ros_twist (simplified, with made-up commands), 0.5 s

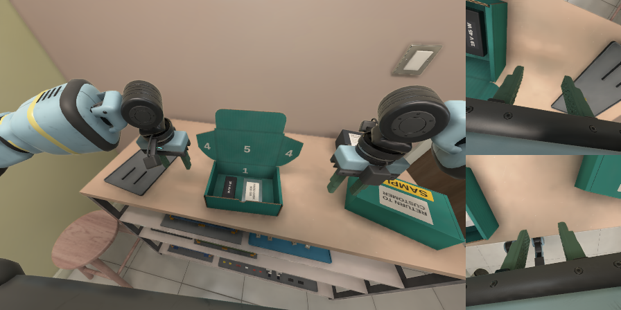R 435 -246 147, 0 -1 -100, -3 -100 1, 44. L 486 208 133, 15 -1 -99, 1 100 -1, 58. Base. Head 6 44. Camera 188 8 480, 71 7 -70, 10 -99 0

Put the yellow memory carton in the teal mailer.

right_twist: {linear: {x: 0.000, y: 0.000, z: 0.000}, angular: {x: 0.00, y: 0.00, z: 0.00}}
right_gripper: {position: 0.044}
left_twist: {linear: {x: 0.178, y: 0.201, z: -0.007}, angular: {x: -0.01, y: 0.01, z: 0.37}}
left_gripper: {position: 0.063}
cmd_vel: {linear: {x: 0.000, y: 0.000}, angular: {z: 0.000}}
head: {pan: 0.00, tilt: 0.00}
